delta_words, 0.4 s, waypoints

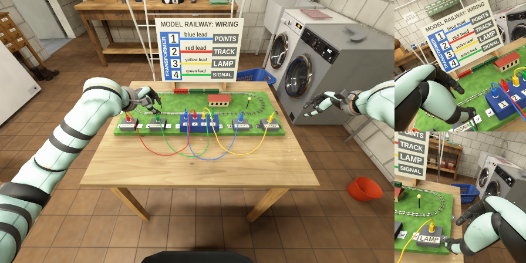R 374 361 414, -46 86 22, 38 -4 92, 16, tips 13 19 104, 13 60 105, 6 36 63. L -132 353 421, 41 89 20, 4 20 -98, 16, tips 12 -19 105, 13 -60 105, 5 -37 62. Base. Head 0 40. Camera 550, 0 75 66, 100 0 0

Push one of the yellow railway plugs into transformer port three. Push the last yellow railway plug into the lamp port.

R right 5 up 11 near 18 tipaway 1 tipleft 2 close 1t500499500i500500500m500500499 L left 30 up 3 near 22 tipaway 2 tipright 5 open 1t500500500i500500500m500500500 B500500500 E503500
